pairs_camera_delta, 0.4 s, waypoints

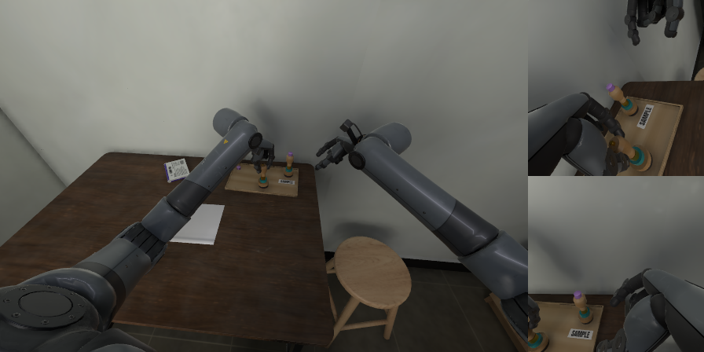R 180 -50 677, -61 50 62, 32 -56 76, 31, tips 17 13 124, 26 79 125, 6 44 75, -13 40 67. L -4 -31 733, 0 75 66, -67 49 -56, 9, tips 16 -28 123, 25 -63 125, 6 -45 63, -14 -43 56. Base. Head 21 41. Camera 553, 0 -75 -66

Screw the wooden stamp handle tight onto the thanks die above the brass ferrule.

R: position x=+0 y=+0 z=+1 rotation rx=-0.1 ry=+0.0 rz=+0.0 grip=+1 thumb thumb_x=+0 thumb_y=+0 thumb_z=+0 index index_x=+0 index_y=+0 index_z=+0 middle middle_x=+0 middle_y=+0 middle_z=+0 ring ring_x=+0 ring_y=+0 ring_z=-1 | L: position x=+0 y=+3 z=+5 rotation rx=-0.6 ry=+38.9 rz=+34.4 grip=-9 thumb thumb_x=+7 thumb_y=-31 thumb_z=-12 index index_x=-3 index_y=+29 index_z=-13 middle middle_x=+0 middle_y=+1 middle_z=+1 ring ring_x=+0 ring_y=+0 ring_z=+0 | base forward=+0 left=+0 turn_left=+0.0 | head pan=+0.1 tilt=-0.1
